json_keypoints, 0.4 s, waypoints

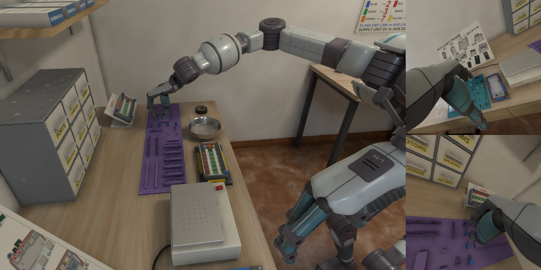R 803 -628 73, 6 -5 -100, 76 -65 8, 13, tips 22 42 154, 34 74 154, 9 75 154. L 665 189 271, 0 0 -100, -100 0 0, 119, tips 22 14 152, 30 -130 154, 6 -130 154. Base. Camera 925 360 621, -26 -79 -56, -95 31 0
{"right": {"points": [795.8, -622.5, 192.3, 791.0, -617.5, 71.4, 815.8, -638.7, 74.0], "thumb": [21.5, 41.6, 153.5], "index": [33.8, 74.4, 154.4], "middle": [9.4, 75.0, 154.3]}, "left": {"points": [665.4, 188.8, 390.7, 595.8, 188.8, 270.7, 734.8, 188.8, 270.6], "thumb": [21.5, 13.6, 151.9], "index": [29.9, -129.6, 153.6], "middle": [5.8, -130.1, 154.5]}, "base": [0.0, 0.0, 0.000]}

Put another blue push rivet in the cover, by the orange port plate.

{"right": {"points": [795.3, -622.4, 149.2, 790.7, -618.1, 28.3, 815.7, -639.5, 31.1], "thumb": [21.4, 41.6, 153.6], "index": [33.8, 74.3, 154.3], "middle": [9.4, 74.5, 154.9]}, "left": {"points": [665.5, 188.8, 390.6, 595.9, 188.7, 270.7, 734.9, 188.7, 270.6]}}
